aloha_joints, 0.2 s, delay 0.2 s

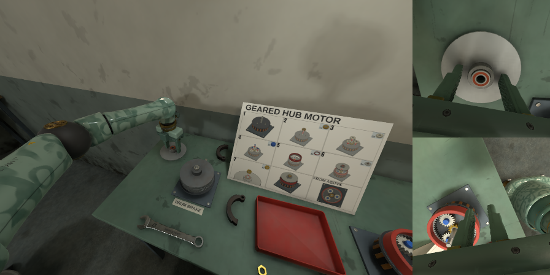R joints 113 125 -86 137 -135 135 -103, 205 -483 155, -1 -1 -100, -91 41 0, 21. L joints 90 32 -88 65 114 -101 46, 613 251 24, 0 1 -100, -32 -95 -1, 58. Torso joints 279. Base. Camera 174 14 484, 76 13 -64, 17 -99 0
[1.567, 0.555, -1.535, 1.132, 1.994, -1.761, 0.800, 0.53, 1.978, 2.186, -1.506, 2.398, -2.355, 2.349, -1.802, 0.19, 0.279, 0.000, 0.000, 0.000]

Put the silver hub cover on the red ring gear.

[1.568, 0.556, -1.535, 1.135, 1.995, -1.762, 0.803, 0.03, 1.978, 2.186, -1.506, 2.398, -2.355, 2.349, -1.802, 0.19, 0.279, 0.000, 0.000, 0.000]
